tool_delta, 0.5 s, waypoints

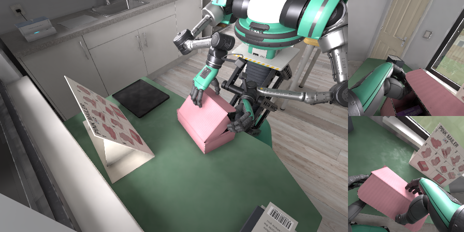R 99 484 568, 19 98 11, -85 22 -48, 77, tips 15 1 124, 21 94 125, 5 93 125, -12 93 122, -27 94 108. L 163 531 463, -85 30 -44, -37 26 89, 10, tips 15 -36 124, 20 -61 126, 5 -59 126, -12 -58 121, -27 -57 109. Base. Camera 643, -6 71 70, 100 9 0

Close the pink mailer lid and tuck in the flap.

R500497502500501503501t500499500i500499500m500500500r500500500l500502499 L495471456478497518520t500511500i501491500m499490500r500490501l499485500 B500500500
